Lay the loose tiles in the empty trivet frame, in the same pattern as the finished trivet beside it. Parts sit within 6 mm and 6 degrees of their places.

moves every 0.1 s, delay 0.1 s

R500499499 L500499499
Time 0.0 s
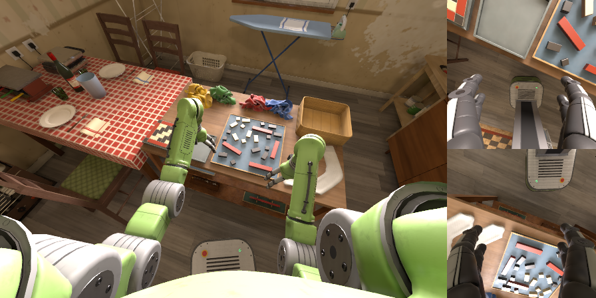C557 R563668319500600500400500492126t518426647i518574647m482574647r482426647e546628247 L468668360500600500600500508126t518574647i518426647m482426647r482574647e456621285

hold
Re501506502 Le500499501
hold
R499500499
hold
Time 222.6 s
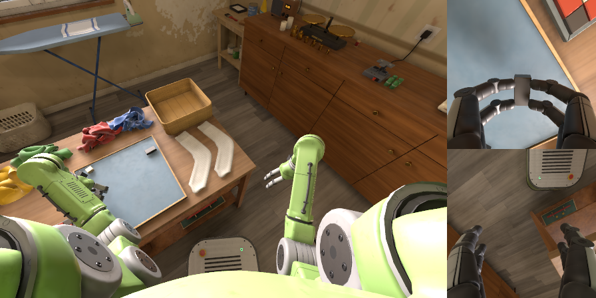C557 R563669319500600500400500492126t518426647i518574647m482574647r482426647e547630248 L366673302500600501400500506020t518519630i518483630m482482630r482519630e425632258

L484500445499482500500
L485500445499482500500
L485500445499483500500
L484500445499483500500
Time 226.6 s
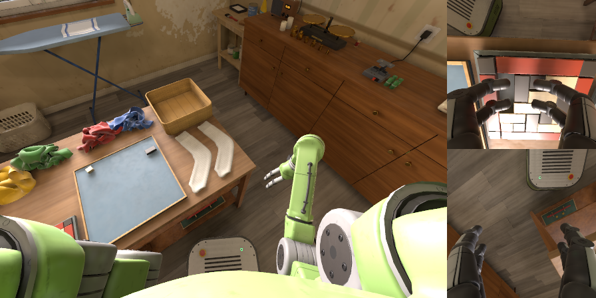C557 R563669319500600500400500492126t518426647i518574647m482574647r482426647e547630248 L349677246500600500417500445033t518525631i518475630m482475630r482524630e423635242

L513494527500513500500
L517497536500515500500
L521499544500517499500
L523500549500517499500
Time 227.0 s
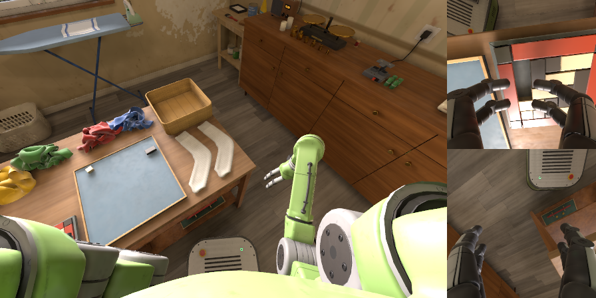C557 R563669319500600500400500492126t518426647i518574647m482574647r482426647e547630248 L354675257499600500408499460034t518525631i518475630m482475630r482525630e427634244

L524500550501517500500
L524499550501517500500
L524499550501517500500
L524500550501517499500
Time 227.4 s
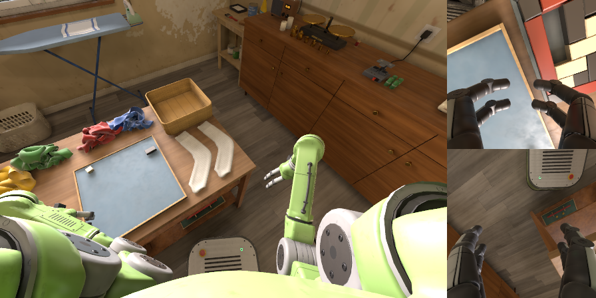C557 R563669319500600500400500492126t518426647i518574647m482574647r482426647e547630248 L364675278499600499401499485034t518525631i518475630m482475630r482525630e431634248

L524500550501517499500
L523499550501517500500
L523499550501517500500
L524499550501516500500
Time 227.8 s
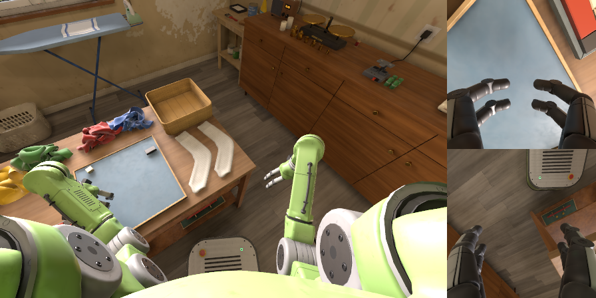C557 R563669319500600500400500492126t518426647i518574647m482574647r482426647e547630248 L374675300499600499400500510034t518525631i518475630m482475630r482525630e431634254

L524499550501516500500
L523499550501517499500
L523499550501517499500
L523499551501517500500
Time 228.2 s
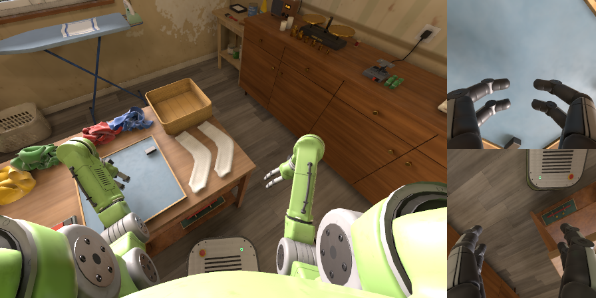C557 R563669319500600500400500492126t518426647i518574647m482574647r482426647e547630248 L384675322500600499406500534034t518525631i518475630m482475630r482525630e430632264

L523499551501517500500
L523498550502517500500
L523499550502517500500
L523500549501516500500
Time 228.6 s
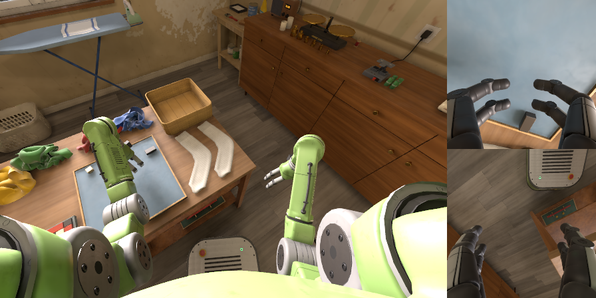C557 R563669319500600500400500492126t518426647i518574647m482574647r482426647e547630248 L394675344500600499418500557034t518525631i518475630m482475630r482525630e429628277

L520503543501516500500
L516506535502515500500
L511506523502512500500
L506504514502508500500
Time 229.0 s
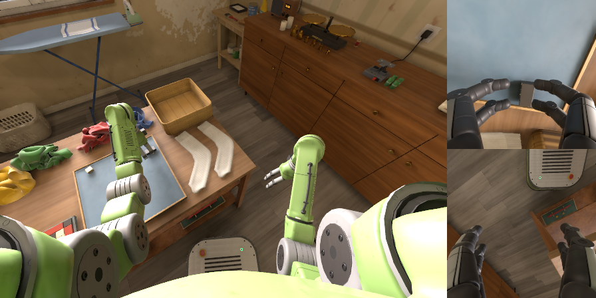C557 R563669319500600500400500492126t518426647i518574647m482574647r482426647e547630247 L402677362500600499434501575034t518525631i518475630m482475630r482525630e429622291

L502503505
L501500501501501500500
hold
hold
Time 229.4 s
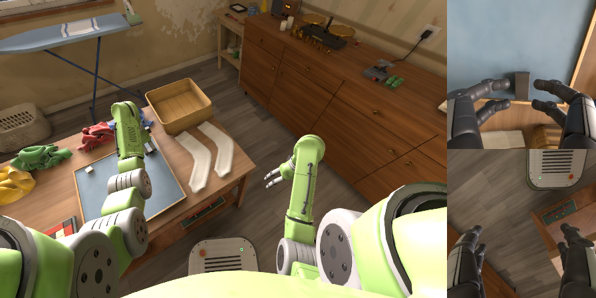C557 R563669319500600500400500492126t518426647i518574647m482574647r482426647e547630247 L404678366500600500439500580034t518525631i518475630m482475630r482525630e430621293

hold
L499504499
L498509499t500498500i500502500m500502500r500498500
L499509499t500496499r500497499
L500506500t500497500r500498500
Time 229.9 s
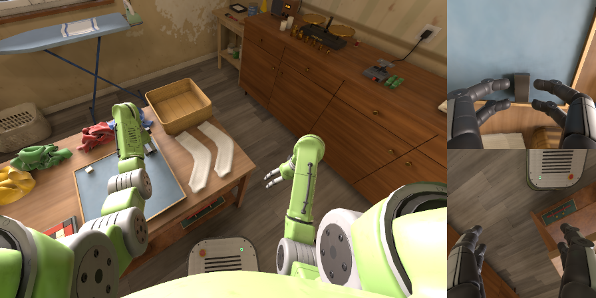C557 R563669319500600500400500492126t518426647i518574647m482574647r482426647e547630247 L404681366500600500439500579033t518525631i518475630m482475630r482524630e429621293

L500504499t500496500i500504500m500504500r500495500
L500502499i500504501m500504501
Lt500497500i500504500m500504500r500495500
Lt500498500i500505500m500505500r500495500
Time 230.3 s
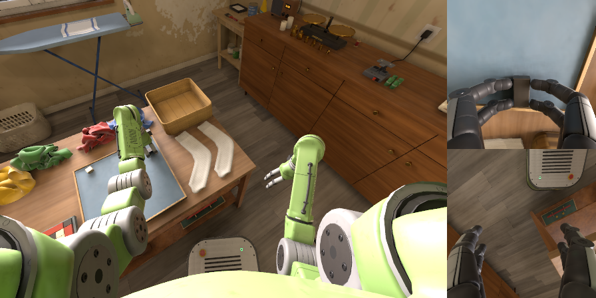C557 R563669319500600500400500492126t518426647i518574647m482574647r482426647e547630247 L403683366500600500439500579025t518520630i518479630m482479630r482520630e429621293

Lt500497500i500501500m500505500r500501500
Lt500500499i500503499m500503499r500497499
L501498499t500499498i500505497m500505497r500495497
L500492499r500494497
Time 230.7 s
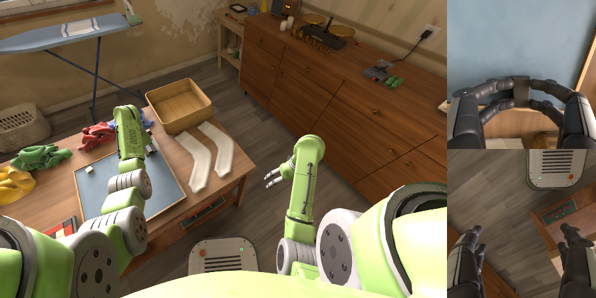C557 R563669319500600500400500492126t518426647i518574647m482574647r482426647e547630247 L403683366500600500439500579022t518519631i518481631m482481631r482519631e429621293

L500486498500499500500r500495498
L497480493500495500500t500498499m500505498r500494498
L494479485500491500500i500505498m500505497r500493497
L488484474500487500500t500497499i500506498m500506497
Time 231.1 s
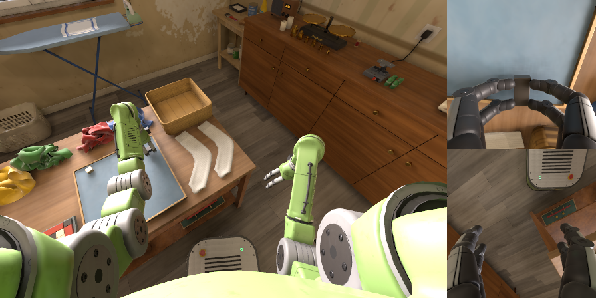C557 R563669319500600500400500492126t518426647i518574647m482574647r482426647e547630247 L403678365500600500437500578021t518519630i518482630m482482630r482518630e429621292

L484492464500485499500t500496498i500507497m500507496r500491496
L481498457499483499500m500508496
L478500453499483500500
L477500452499483500500r500491495
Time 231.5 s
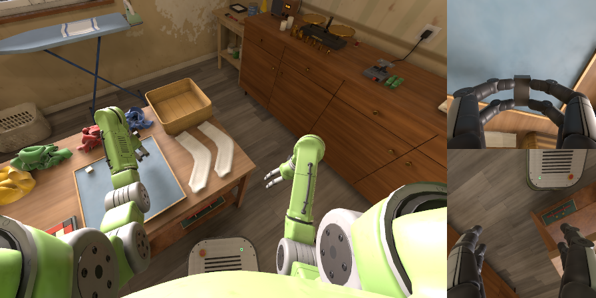C557 R563669319500600500400500492126t518426647i518574647m482574647r482426647e547630247 L397673352500600501422499562020t518519630i518482630m482482630r482518630e429626282

L478500452499483500500
L478500452499483500500
L478500451499482500500
L478500451499482500500
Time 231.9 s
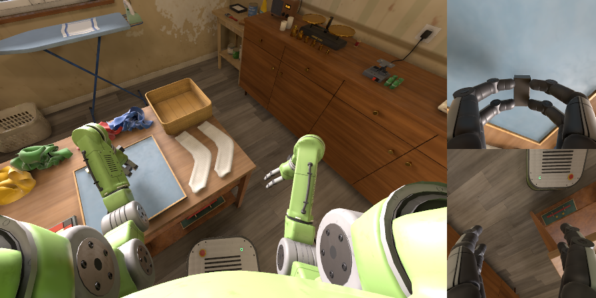C557 R563669319500600500400500492126t518426647i518574647m482574647r482426647e547630248 L387673332500600501409499541020t518519630i518482630m482482630r482518630e429631269

L478500451499483500500
L477500452499483500500
L477500451499483500500
L478500451499483500500
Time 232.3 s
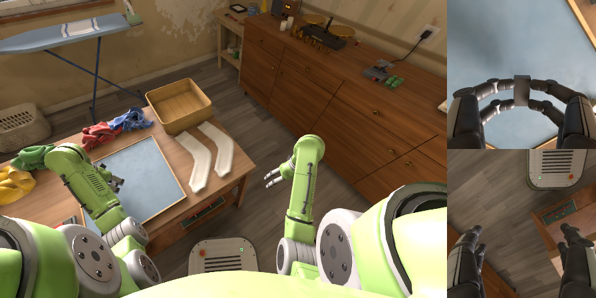C557 R563669319500600500400500492126t518426647i518574647m482574647r482426647e547630248 L378673312500600501401499517020t518519630i518482630m482482630r482518630e430633259

L478500451499483500500
L478500452499482500500
L478499452499482500500
L478499451499483500500
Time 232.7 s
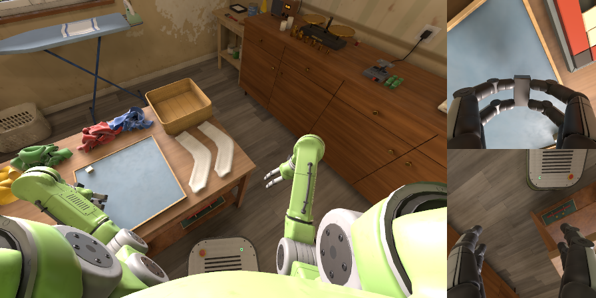C557 R563669319500600500400500492126t518426647i518574647m482574647r482426647e547630248 L368674291500600501400500491020t518519630i518482630m482482630r482518630e431634251

L478500451499483500500
L478500451499483500500
L479500453499483500500
L482500459499484500500
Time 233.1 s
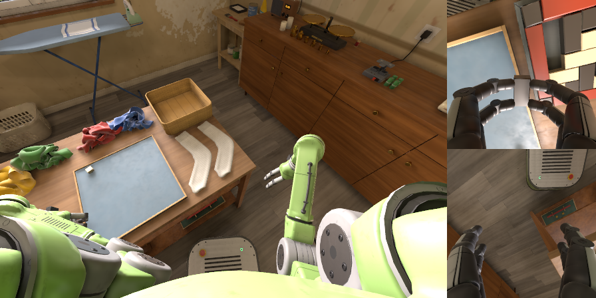C557 R563669319500600500400500492126t518426647i518574647m482574647r482426647e547630248 L359674271500600501406501466020t518519630i518482630m482482630r482518630e428634247

L485501466499485501500
L490501477499488501500
L494500486499492500500
L498500493499496500500
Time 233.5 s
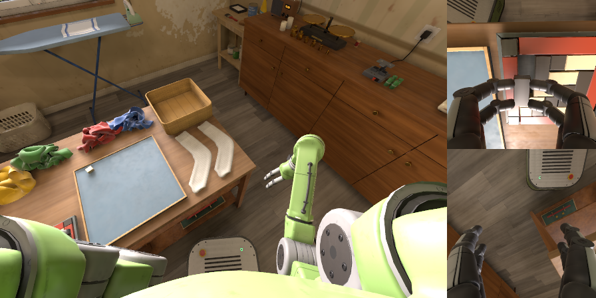C557 R563669319500600500400500492126t518426647i518574647m482574647r482426647e547630248 L352674257500600501415500447020t518519630i518482630m482482630r482518630e425634244

hold
hold
hold
hold
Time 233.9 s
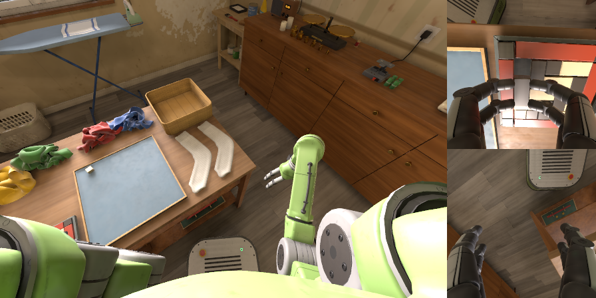C557 R563669319500600500400500492126t518426647i518574647m482574647r482426647e547630248 L352674255500600500417500444020t518519630i518482630m482482630r482518630e424634244

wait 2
L500501500
L500503500
L500505500
L500507500
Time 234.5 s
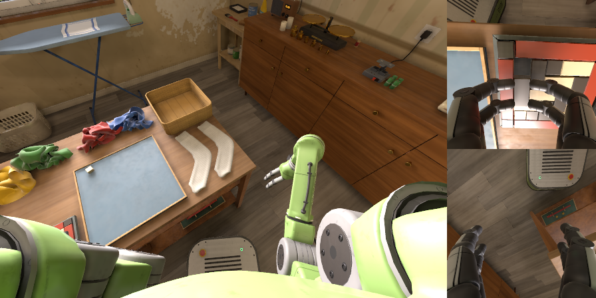C557 R563669319500600500400500492126t518426647i518574647m482574647r482426647e547630248 L351676255500600500417500444020t518519630i518482630m482482630r482518630e424634244

L500507500
L501506500
L500503501
L500501502t500497498i500505498m500506498r500492496
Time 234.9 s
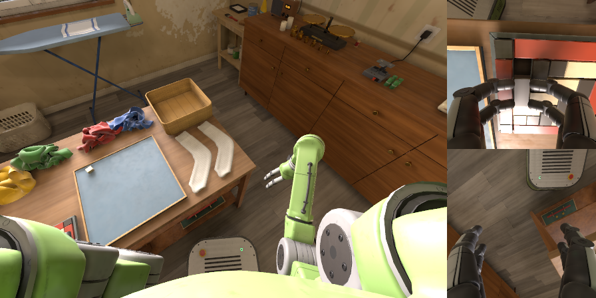C557 R563669319500600500400500492126t518426647i518574647m482574647r482426647e547630248 L351679255500600500417500444020t518519630i518482630m482482630r482518630e425636244

L500500502t500499499i500502499m500502499r500497499
L500500500t500501500i500499500m500499500r500501500
Lt500502500r500502500
Lt500503500i500497500m500498500r500503500
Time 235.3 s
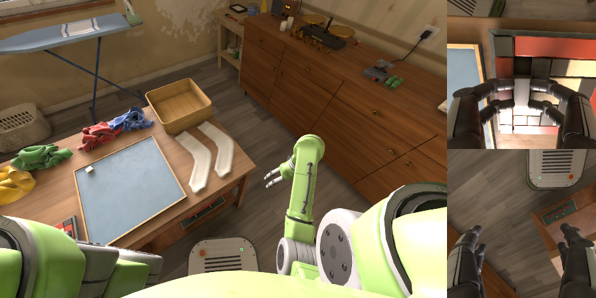C557 R563669319500600500400500492126t518426647i518574647m482574647r482426647e547630248 L351679256500600500417500444021t518519630i518482630m482482630r482519630e424636244

Lt500503500i500496500m500496500r500504500
Lm500496500
Lt500501501i500497501
hold
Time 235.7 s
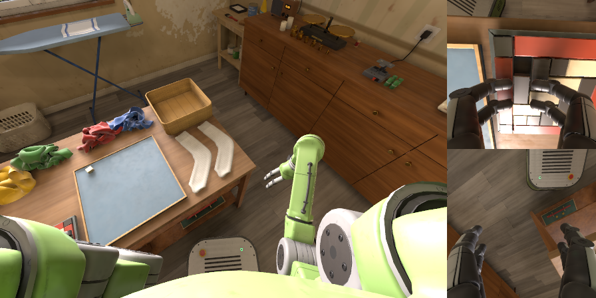C557 R563669319500600500400500492126t518426647i518574647m482574647r482426647e547630248 L351679256500600500417500444028t518522630i518478630m482478630r482522630e424636244

L501498500t500502500i500497500m500498500r500502500
L501494500t500502500i500498500m500498500r500502500
L501490501t500502500i500498500m500498500
L500489506501500500500r500501500
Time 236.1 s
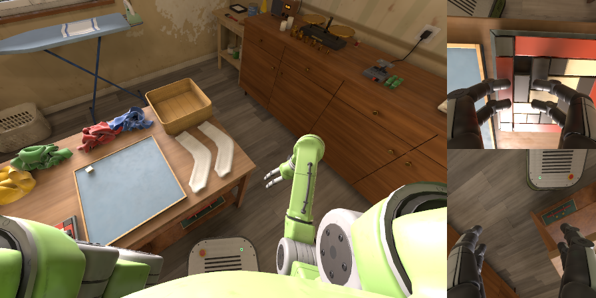C557 R563669319500600500400500492126t518426647i518574647m482574647r482426647e547630248 L351677256500600500417500444032t518524630i518476630m482476630r482524630e424635244

L498491514501498501500
L495495526501497501500
L494498536502496501500
L492499543502496501500
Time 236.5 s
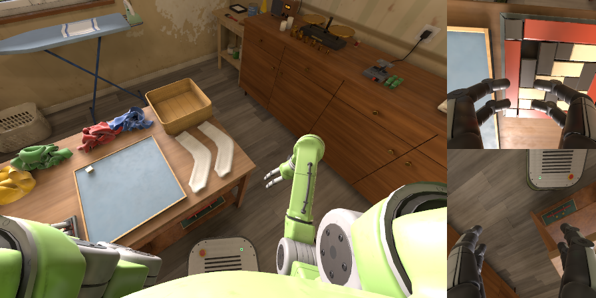C557 R563669319500600500400500492126t518426647i518574647m482574647r482426647e547630248 L349675265499600501419500441034t518525630i518475630m482475630r482525631e422634246

L491499546502496502500
L491499548503496502500
L492499549503496502500
L492498549502496502500
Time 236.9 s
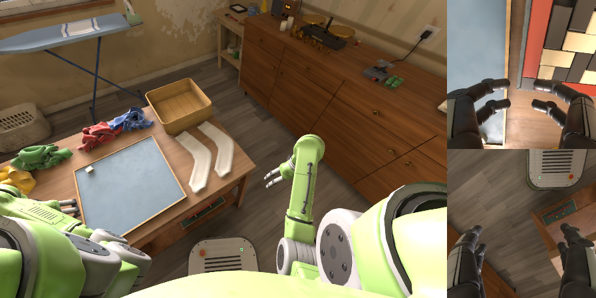C557 R563669319500600500400500492126t518426647i518574647m482574647r482426647e547630248 L345675287497600504423500436034t518525630i518475630m482475630r482525631e415633255

L491498548502495502500
L491499548503495502500
L491499549503496502500
L491498549503496502500
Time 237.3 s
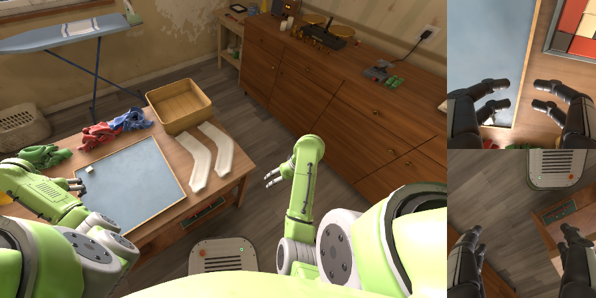C557 R563669319500600500400500492126t518426647i518574647m482574647r482426647e547630248 L341675306495600505427500431034t518525630i518475630m482475630r482525631e410630263

L492498548503496502500
L492499548502496502500
L492500547502496503500
L492502541503496503500
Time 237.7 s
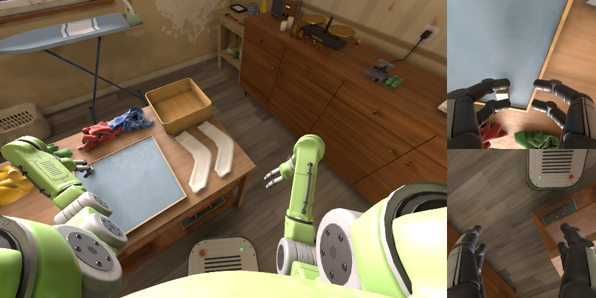C557 R563669319500600500400500492126t518426647i518574647m482574647r482426647e547630248 L337675327493600506432500427034t518525630i518475630m482475630r482525631e403623274

L494504533503496502500
L496504522502497502500
L498504514502498502500
hold
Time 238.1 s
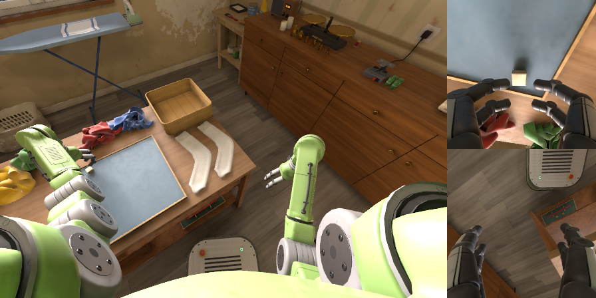C557 R563669319500600500400500492126t518426647i518574647m482574647r482426647e547630247 L335677340490599508435500424034t518525630i518475630m482475630r482525631e399614283

hold
L501499499
hold
hold
L500503499
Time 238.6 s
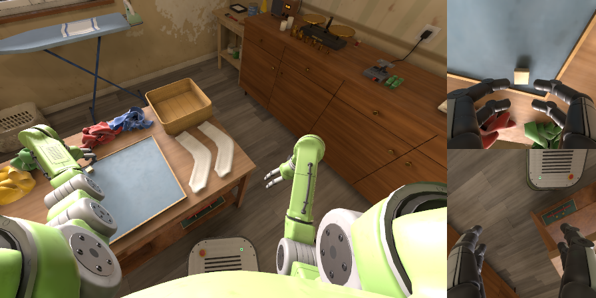C557 R563669319500600500400500492126t518426647i518574647m482574647r482426647e547630248 L334678341489599509436500423034t518525630i518475630m482475630r482525631e399614284

L500508499t500498500i500502500m500502500r500498500
L500508499t500497499i500503499m500503499r500497499
L501506499t500497500i500502500m500502500r500498500e499503501
L501504499t500496500i500505500m500504500r500495500
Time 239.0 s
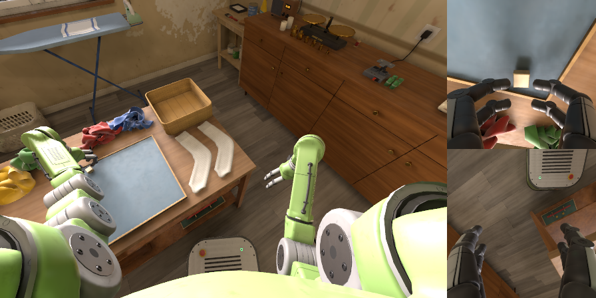C557 R563669319500600500400500492126t518426647i518574647m482574647r482426647e547630247 L334681341489599509436500423031t518523630i518476630m482477630r482523630e398614284

Lm500504501
L501499500t500497500i500505500m500504500r500495500
Lt500497500i500505500m500505500r500495500
Lt500500501i500502500m500505500r500495500
